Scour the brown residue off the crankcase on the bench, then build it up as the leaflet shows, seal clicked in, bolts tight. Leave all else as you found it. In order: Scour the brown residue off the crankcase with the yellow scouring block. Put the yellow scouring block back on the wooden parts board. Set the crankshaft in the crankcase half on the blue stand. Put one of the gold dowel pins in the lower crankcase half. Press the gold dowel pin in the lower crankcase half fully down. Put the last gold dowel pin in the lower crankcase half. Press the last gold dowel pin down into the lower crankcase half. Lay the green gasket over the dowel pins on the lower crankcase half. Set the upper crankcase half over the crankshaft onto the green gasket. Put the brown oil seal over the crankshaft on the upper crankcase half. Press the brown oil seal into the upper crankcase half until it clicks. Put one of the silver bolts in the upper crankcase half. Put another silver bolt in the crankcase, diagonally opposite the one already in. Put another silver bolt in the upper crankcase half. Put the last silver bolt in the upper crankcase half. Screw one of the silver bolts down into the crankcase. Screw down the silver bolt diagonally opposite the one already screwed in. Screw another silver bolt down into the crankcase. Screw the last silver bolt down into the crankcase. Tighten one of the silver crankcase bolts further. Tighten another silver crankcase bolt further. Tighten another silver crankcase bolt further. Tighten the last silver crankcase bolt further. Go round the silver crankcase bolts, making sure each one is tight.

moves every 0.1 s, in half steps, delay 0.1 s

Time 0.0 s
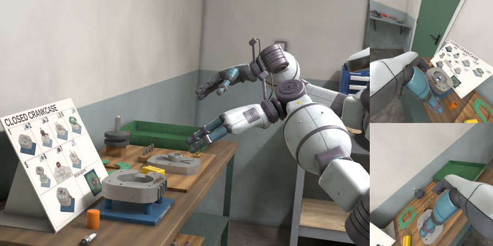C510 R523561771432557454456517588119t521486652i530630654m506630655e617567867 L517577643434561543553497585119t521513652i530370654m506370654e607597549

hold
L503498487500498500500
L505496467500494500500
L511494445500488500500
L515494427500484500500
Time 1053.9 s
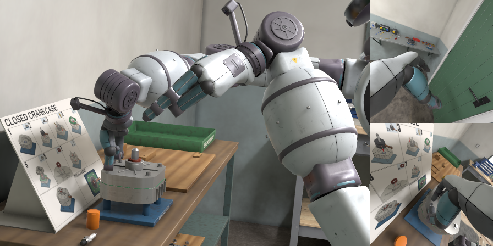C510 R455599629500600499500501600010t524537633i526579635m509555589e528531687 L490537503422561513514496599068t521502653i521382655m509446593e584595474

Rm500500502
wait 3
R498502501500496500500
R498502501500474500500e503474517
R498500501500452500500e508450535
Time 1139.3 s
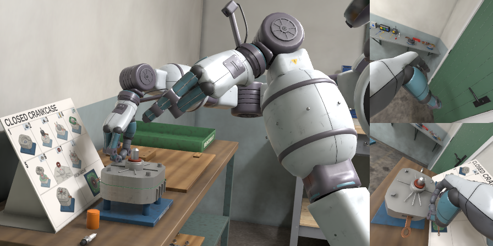C510 R458600654500600500452500412000t524545633i529569635m508555580e555562746 L490537503422561513514496599068t521502653i521382655m509446593e584596474

R499504503500514500500
hold
hold
hold
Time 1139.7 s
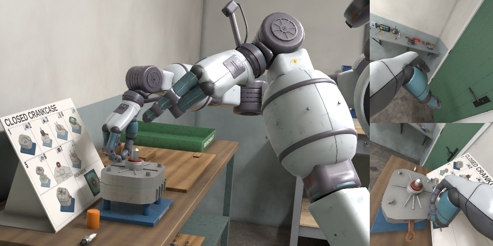C510 R458600654500600500441500419000t523545633i529569635m508556579e556561748 L490537503422561513514496599068t521502653i521382655m509446593e584596474

R499504503500522500500
R499504503500540500500
R499504503500534500500
hold
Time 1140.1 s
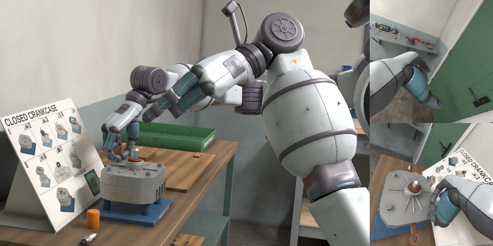C510 R458600654500600500428500430000t523545633i529569635m508556579e557561749 L490537503422561513514496599068t521502653i521382655m509446593e584596474

hold
hold
R497504504500522500500t505516492
R497504504500540500500
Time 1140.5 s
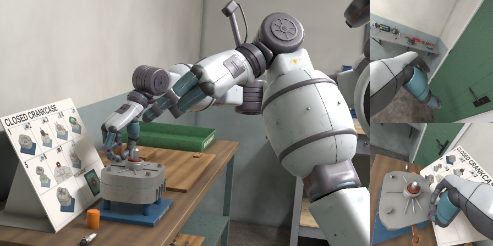C510 R458600654500600500426500433000t523545633i529569635m508556579e557561750 L490537503422561513514496599068t521502653i521382655m509446593e584596474

R499504503500534500500
R498504501
hold
hold
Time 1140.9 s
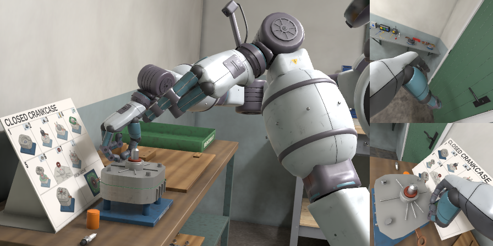C510 R458600654500600500415500448000t523545633i529569635m508556579e558561750 L490537503422561513514496599068t521502653i521382655m509446593e584596474

R498506501500522500500e500494500
R499506503500540500500
R500506500500534500500t506517491
R500506500
